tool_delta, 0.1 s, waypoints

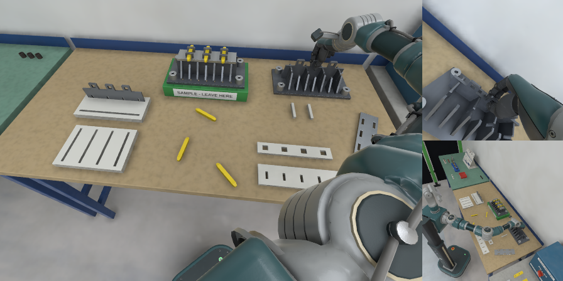R 399 464 659, 3 100 4, 4 -4 100, 1, tips 14 38 125, 23 55 125, 5 53 125, -10 43 56, -22 41 51. Base. Head -35 56. Camera 541, 0 83 56, 100 0 0

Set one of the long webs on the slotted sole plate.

R500500499500500501500t500502499i500500500m500499499r500499500l500500500 B500500500 E503502
